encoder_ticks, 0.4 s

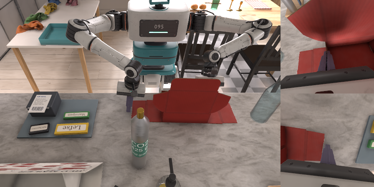R joints 107 29 -117 99 -80 76 -114, 461 -161 25, 0 -11 -99, -3 -99 11, 0. L joints 105 60 -116 130 -128 65 -101, 487 234 52, 57 -2 -82, -3 -100 0, 2. Torso joints 382. Base. Camera 1107 -127 776, -71 3 -70, 2 100 2
3268,2383,717,3173,1138,2911,753,0,3246,2730,724,3525,597,2785,903,2,382,0,0,2048

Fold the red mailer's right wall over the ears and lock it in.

3264,2377,703,3172,1139,2895,758,0,3235,2724,718,3515,592,2775,903,0,381,0,0,2048
